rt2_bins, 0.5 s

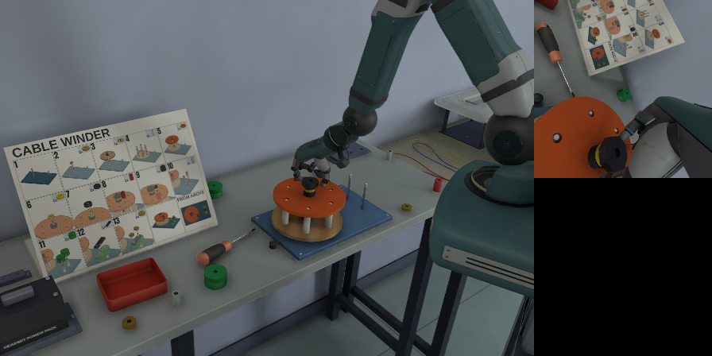R 494 -107 146, 2 -25 -97, 100 7 0, 31, tips 15 15 124, 15 78 125, 6 43 74. Base. Camera 41 937 787, 42 -76 -49, -86 -50 3

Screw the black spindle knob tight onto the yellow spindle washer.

0 129 128 126 121 128 138 173 128 128 128 128 128 128 128 128 128 128 128 128
